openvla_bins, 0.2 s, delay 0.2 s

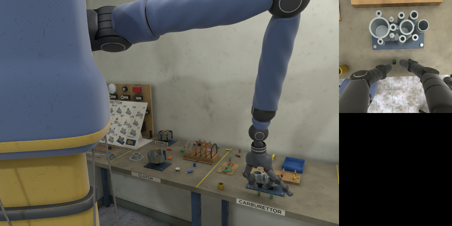R 398 323 1088, 14 93 34, 80 10 -59, 70, tips 0 -20 177, 15 18 178, -15 126 155. Base. Camera 632, -4 -97 -22

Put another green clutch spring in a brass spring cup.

128 128 128 128 128 128 117 128 128 128 128 128 128 128 128 128 128 128 128
